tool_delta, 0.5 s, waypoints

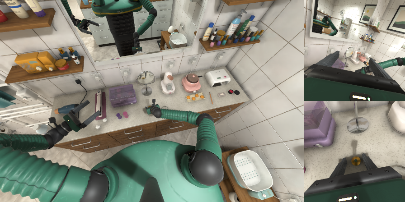R -20 973 482, -25 77 58, 92 0 40, 58. L -352 617 299, 65 7 76, 76 -13 -64, 110. Base. Camera 1858, 0 87 49, 100 0 0

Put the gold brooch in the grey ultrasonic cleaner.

R492500510500500500500 L500500500500500500500 B500500500
